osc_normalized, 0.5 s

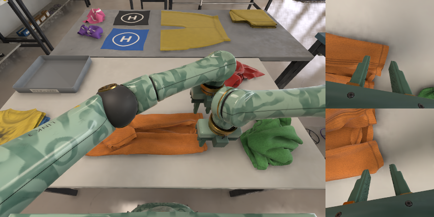R 344 -154 62, 1 0 -100, 0 -100 0, 38. L 479 -154 63, -1 0 -100, 1 -100 0, 38. Base. Head 0 54. Camera 159 0 515, 59 0 -81, 0 -100 0

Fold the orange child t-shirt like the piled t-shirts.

[0.006, 0.018, -0.043, 0.000, 0.000, 0.000, 0.32, 0.009, -0.001, -0.047, 0.000, 0.000, 0.000, 0.32, 0.000, 0.000, 0.000, 0.000, 0.000]
